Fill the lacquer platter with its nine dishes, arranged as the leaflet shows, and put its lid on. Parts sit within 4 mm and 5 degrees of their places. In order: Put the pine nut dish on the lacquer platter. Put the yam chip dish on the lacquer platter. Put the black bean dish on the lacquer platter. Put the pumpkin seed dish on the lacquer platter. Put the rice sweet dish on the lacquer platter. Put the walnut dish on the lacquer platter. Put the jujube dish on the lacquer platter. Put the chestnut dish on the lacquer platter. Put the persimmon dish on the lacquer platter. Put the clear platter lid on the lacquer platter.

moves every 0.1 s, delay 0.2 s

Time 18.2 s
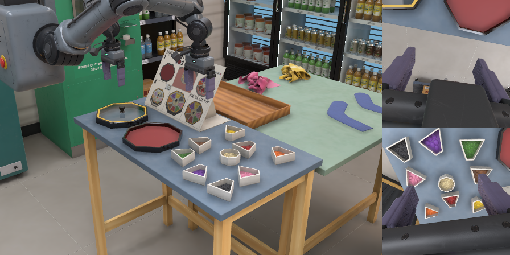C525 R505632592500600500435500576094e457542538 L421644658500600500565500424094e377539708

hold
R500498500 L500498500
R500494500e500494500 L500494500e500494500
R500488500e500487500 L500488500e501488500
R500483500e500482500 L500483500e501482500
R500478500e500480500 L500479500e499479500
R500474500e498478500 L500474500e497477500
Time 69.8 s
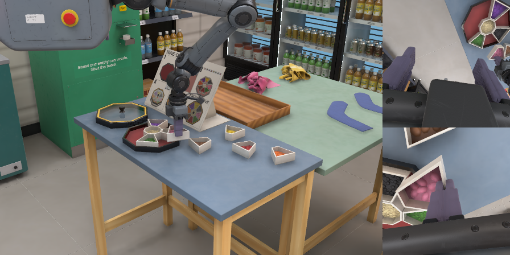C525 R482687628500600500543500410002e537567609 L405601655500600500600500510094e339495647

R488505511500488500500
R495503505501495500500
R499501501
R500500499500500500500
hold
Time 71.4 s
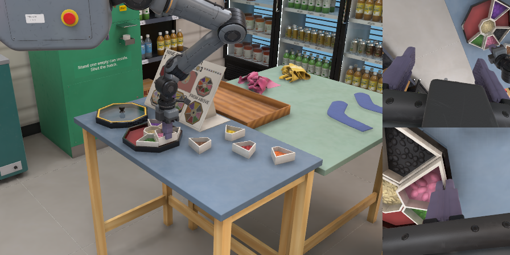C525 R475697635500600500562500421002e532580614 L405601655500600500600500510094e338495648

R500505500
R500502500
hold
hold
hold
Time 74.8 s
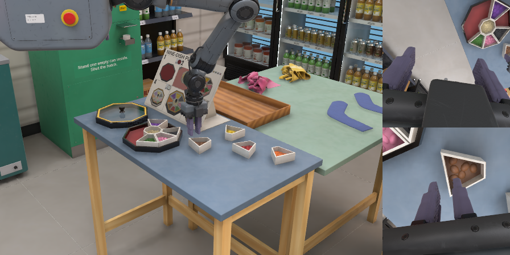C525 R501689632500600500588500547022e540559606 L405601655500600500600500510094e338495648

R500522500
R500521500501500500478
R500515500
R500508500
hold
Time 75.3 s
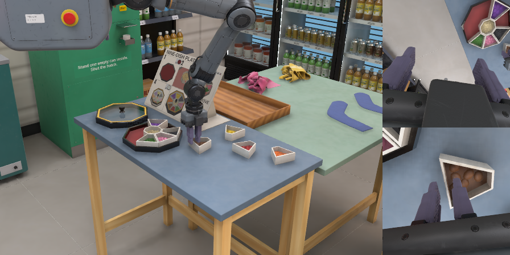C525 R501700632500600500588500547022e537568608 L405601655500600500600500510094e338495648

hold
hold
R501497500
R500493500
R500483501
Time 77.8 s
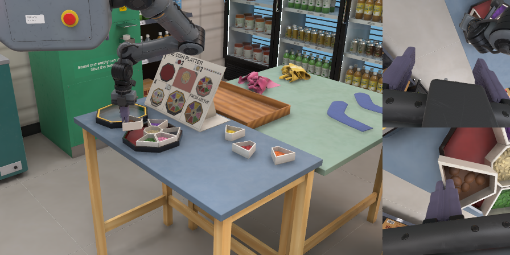C525 R429689660500600500599500488002e498598644 L405601655500600500600500510094e338495647

hold
R501501500
R501502500
R502505500
R503508500
R504510500
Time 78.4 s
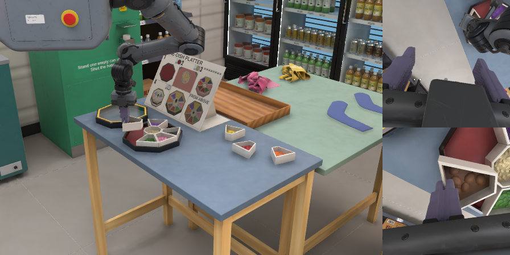C525 R429689660500600500599500489002e498598644 L405601655500600500600500510094e338495647

R504512500
R502512500
R501512500
R500511500
R500509500
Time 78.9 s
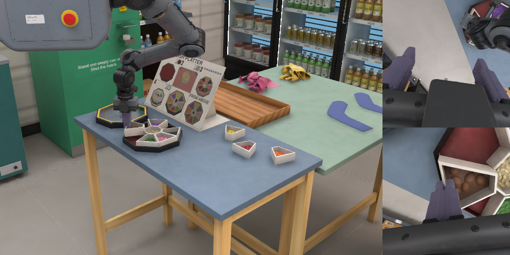C525 R431696659500600500599500488002e499600642 L405601655500600500600500510094e338495647

R499505500
R499503500
R500501500
hold
hold
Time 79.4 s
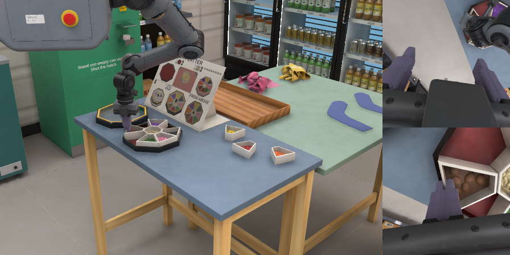C525 R431699659500600500599500488002e498601641 L405601655500600500600500510094e338495647

R500500500500500499520
R500501500
R500501500500500500500
hold
hold
hold
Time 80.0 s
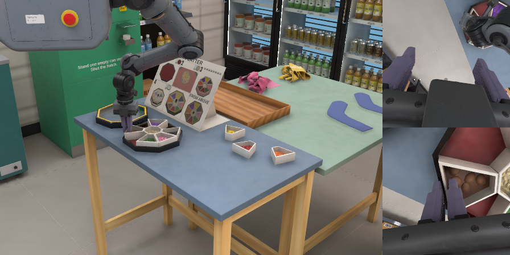C525 R431699659500600500599500489018e497601641 L405601655500600500600500510094e338495647

R500496500
R501492500
R503484500
R507477498500498500500
R520475493500496500500
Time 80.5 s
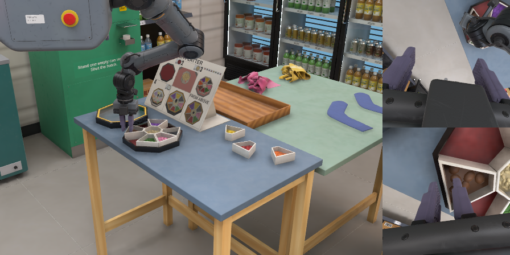C525 R431698659500600500599500489022e498601642 L405601655500600500600500510094e338495647

R534479489500493500500
R545487485500491500500
R551495482499490500500
R555499480499489500500
R555500481500488500500
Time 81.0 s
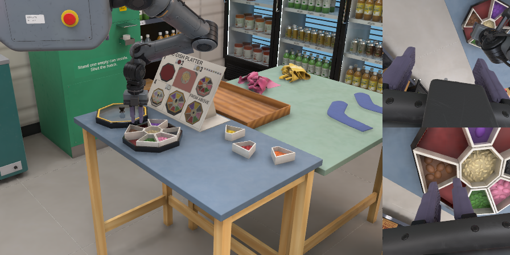C525 R448686654500600501600500501022e517589633 L405601655500600500600500510094e338495647

R555500482500488500500
R555500482500489500500
R555500481500489500500
R555500481500489500500
R555500482500489500500
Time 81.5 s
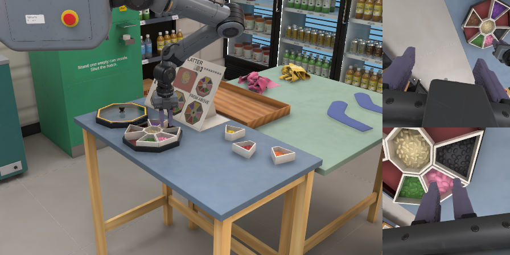C525 R476686645501600500598499521022e532574619 L405601655500600500600500510094e338495647

R555500482500488500500
R555500482500488500500
R555500482500489501500
R555500481500489501500
R555500481500488500500
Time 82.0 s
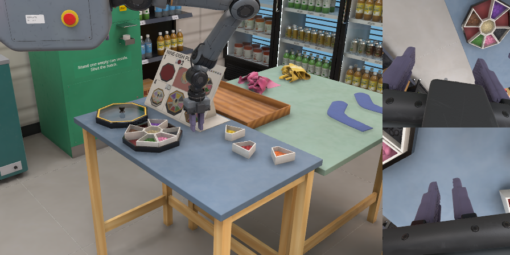C525 R507686634501600500591499542022e540556605 L405601655500600500600500510094e338495647

R554501482500489500500
R552503483500489500500
R543504486501491499500
R532505489500494499500
R518505494500496500500
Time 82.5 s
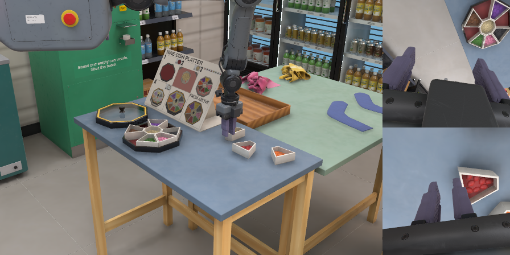C525 R537687624500600500580500560022e542546599 L405601655500600500600500510094e338495647

R507503497
R502501499
hold
hold
hold
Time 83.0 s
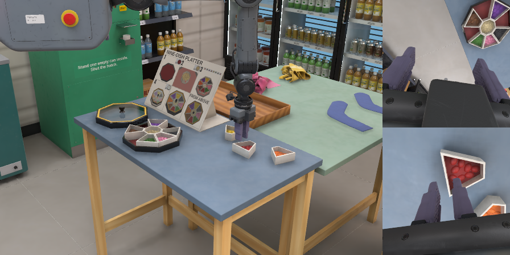C525 R547689621500600500576500565022e542547599 L405601655500600500600500510094e338495647

R500502500
R500506500
R499513500
R500520500
R499523500
R500521500500500500478
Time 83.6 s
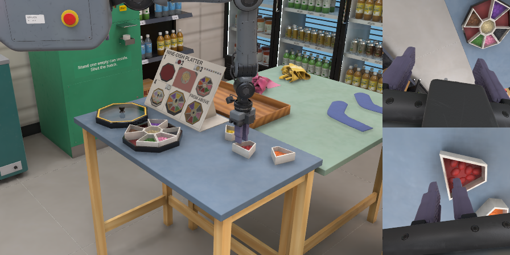C525 R546693621500600500576500565022e542549600 L405601655500600500600500510094e338495647

R500514499
R500508500
hold
hold
hold
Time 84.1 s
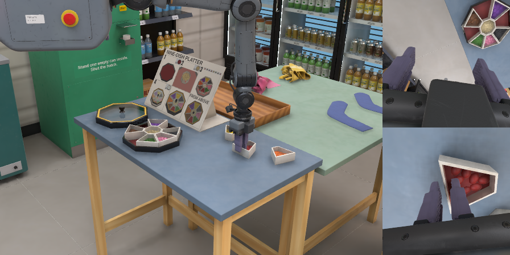C525 R547701621500600500576500565011e540558603 L405601655500600500600500510094e338495647

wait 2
R500497500
R500493500
R500484500
R499475500
R492472501
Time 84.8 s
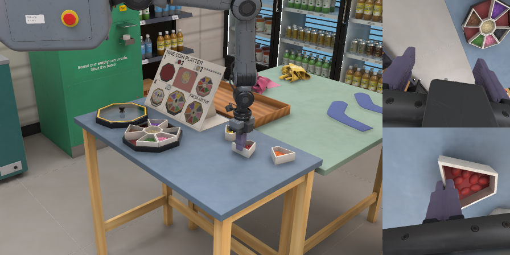C525 R546699621500600500576500565002e541555602 L405601655500600500600500510094e338495647

R483474503
R468483505
R455492507500501500500
R446498509
R444499510
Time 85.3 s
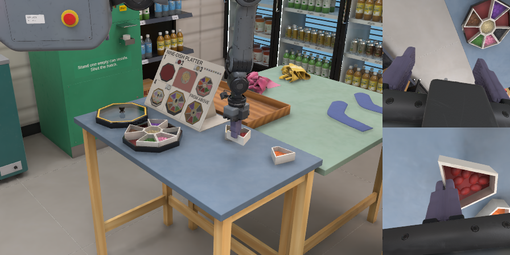C525 R538687622500600500576500565002e542545599 L405601655500600500600500510094e338495647

R444500509
R443500509500501501500
R443500509
R444500509500501500500e493528518
R443500509e491531521
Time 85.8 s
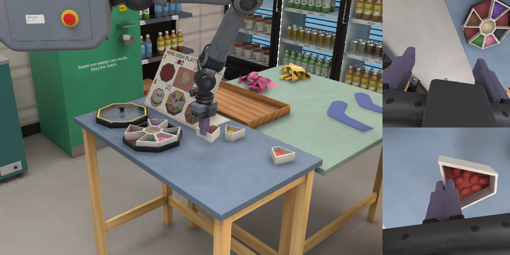C525 R504686628500600500577500564002e541556604 L405601655500600500600500510094e338495647

R444499511
R444500508
R443500509500501500500
R443500509
R443500509
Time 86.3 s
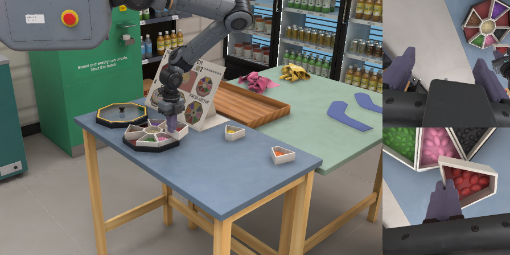C525 R476686632500600500577500564002e535571614 L405601655500600500600500510094e339495647

R445501510
R447502509500501500500e457534533
R456504507
R468505505
R482504502
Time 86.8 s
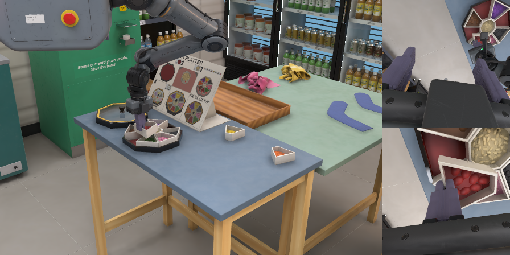C525 R445687637500600500578500562002e516593631 L405601655500600500600500510094e338495647

R493502501
hold
R500500500
hold
hold
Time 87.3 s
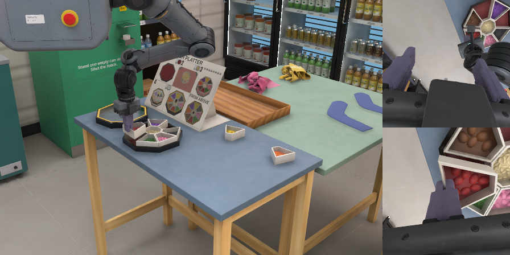C525 R436689639500600500578500562002e507598636 L405601655500600500600500510094e338495647

R500500500
R500502500
R501505501
R502508501500500499500
R503510502
R503512502
R503513501
